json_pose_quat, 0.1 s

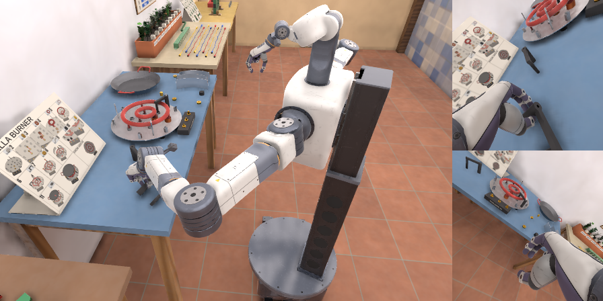R 420 -410 219, 0 0 -100, 94 34 0, 34, tips 15 22 124, 24 71 125, 6 71 125, -10 40 66, -22 40 60. L 539 359 38, 0 0 -100, -97 24 0, 14, tips 15 -31 124, 24 -61 125, 6 -60 124, -10 -43 56, -22 -42 51. Base. Camera -90 903 819, 36 -69 -63, -89 -46 -1
{"right": {"position": [0.420, -0.410, 0.219], "rotation": [0.000, 0.572, 0.820, 0.001], "gripper": 0.034, "thumb": [0.015, 0.022, 0.124], "index": [0.024, 0.071, 0.125], "middle": [0.006, 0.071, 0.125], "ring": [-0.010, 0.040, 0.066], "little": [-0.022, 0.040, 0.060]}, "left": {"position": [0.539, 0.359, 0.038], "rotation": [0.000, 0.614, -0.789, -0.003], "gripper": 0.014, "thumb": [0.015, -0.031, 0.124], "index": [0.024, -0.061, 0.125], "middle": [0.006, -0.060, 0.124], "ring": [-0.010, -0.043, 0.056], "little": [-0.022, -0.042, 0.051]}, "base": [0.000, 0.000, 0.000]}

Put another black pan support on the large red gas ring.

{"right": {"index": [0.024, 0.072, 0.125], "middle": [0.006, 0.072, 0.125], "little": [-0.022, 0.040, 0.059]}, "left": {"position": [0.539, 0.358, 0.043], "rotation": [0.043, 0.606, -0.793, 0.031], "gripper": 0.000, "thumb": [0.018, -0.053, 0.116], "index": [0.022, -0.049, 0.121], "middle": [0.005, -0.051, 0.121]}}
